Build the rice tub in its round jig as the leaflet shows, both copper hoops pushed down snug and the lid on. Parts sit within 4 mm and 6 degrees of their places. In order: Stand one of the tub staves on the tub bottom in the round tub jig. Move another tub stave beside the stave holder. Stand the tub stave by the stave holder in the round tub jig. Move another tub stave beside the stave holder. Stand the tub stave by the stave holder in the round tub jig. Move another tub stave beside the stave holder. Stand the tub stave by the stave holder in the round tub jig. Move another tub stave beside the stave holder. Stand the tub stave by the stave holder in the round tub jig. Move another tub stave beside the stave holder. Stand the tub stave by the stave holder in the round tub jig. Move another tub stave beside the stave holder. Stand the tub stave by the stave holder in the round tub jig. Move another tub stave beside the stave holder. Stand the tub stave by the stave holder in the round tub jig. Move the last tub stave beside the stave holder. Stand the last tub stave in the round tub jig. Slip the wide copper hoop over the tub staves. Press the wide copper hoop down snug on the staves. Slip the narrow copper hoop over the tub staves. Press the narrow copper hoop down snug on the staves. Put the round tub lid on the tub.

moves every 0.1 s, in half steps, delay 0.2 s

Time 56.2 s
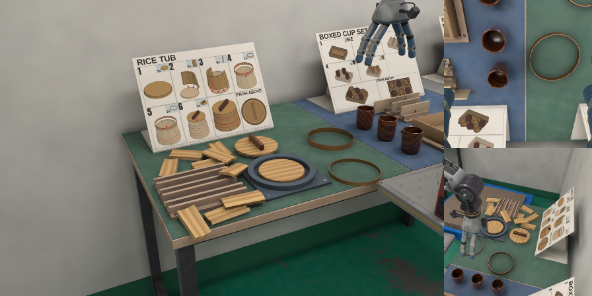C526 R610572528500600501407500463126t518426647i518574647m482574647r482426647e650474450

hold
B500500502
B500500508
B500500517
B500500526
B500500533
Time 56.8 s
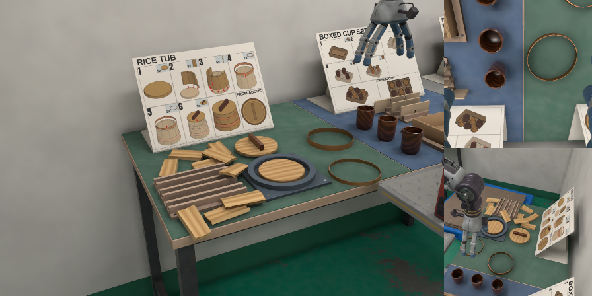C526 R608572527500600501408500462126t518426647i518574647m482574647r482426647e649474450

B500500541
B500500548
B500500555
B500500561
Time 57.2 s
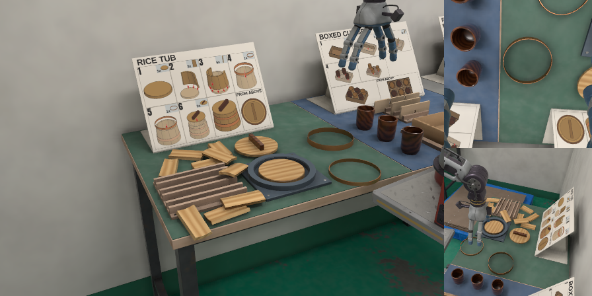C526 R593572519500600501412500452126t518426647i518574647m482574647r482426647e643474447

B500500567
B500500572
B500500575
B500500578
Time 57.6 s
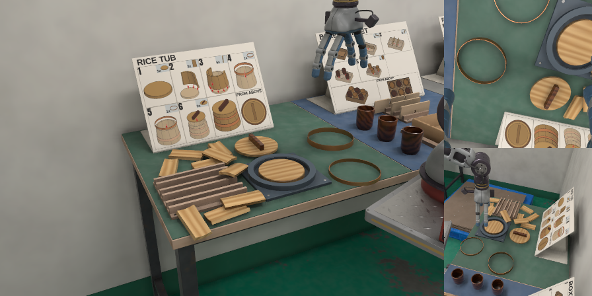C526 R569572501500600501423500436126t518426647i518574647m482574647r482426647e633474440

B500500581
B500500583
B500500583
B500500582
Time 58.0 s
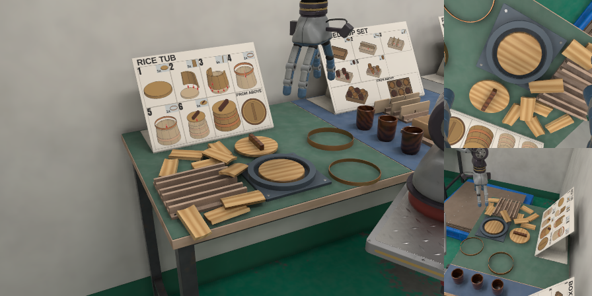C526 R545572473500600501440500420126t518426647i518574647m482574647r482426647e621474429

B500500581
B500500580
B500500577
B500500573
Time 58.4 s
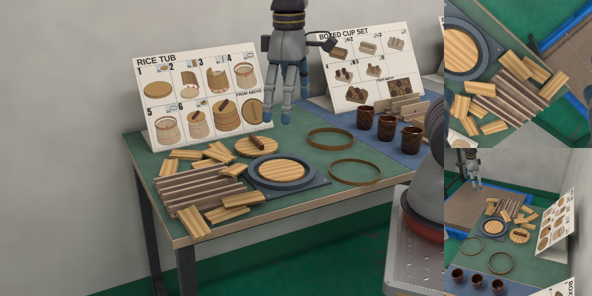C526 R527572438500600501462500407126t518426647i518574647m482574647r482426647e612474414

B500500569
B500500564
B500500557
B500500550
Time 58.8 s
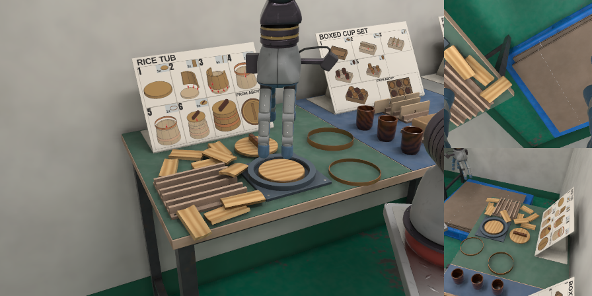C526 R520572405500600500483500401126t518426647i518574647m482574647r482426647e607474400

B500500544
B500500537
B500500529
B500500520
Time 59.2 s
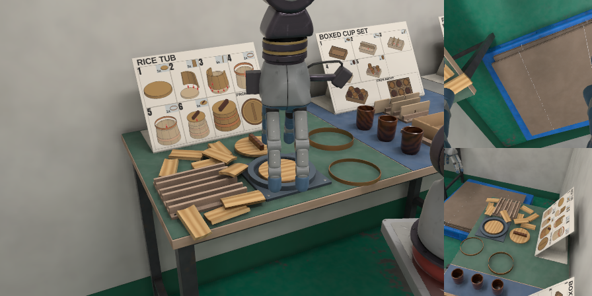C526 R518572382500600500498500400126t518426647i518574647m482574647r482426647e606474389

B500500512
hold
hold
hold
